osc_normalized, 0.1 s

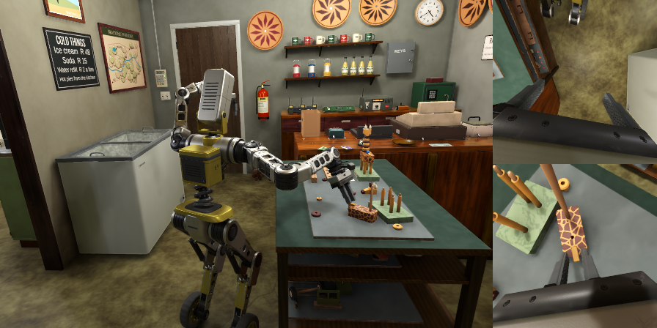R 125 -646 77, -12 -48 -87, -97 25 0, 24. L 448 191 368, 0 0 -100, 0 100 0, 110. Base. Camera -1117 -907 635, 81 50 -30, 52 -86 -5

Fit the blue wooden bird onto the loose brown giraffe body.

[0.012, 0.025, 0.053, 0.001, -0.002, 0.027, 0.56, 0.000, 0.000, 0.000, 0.000, 0.000, 0.000, -1.00, 0.000, 0.000, 0.000]
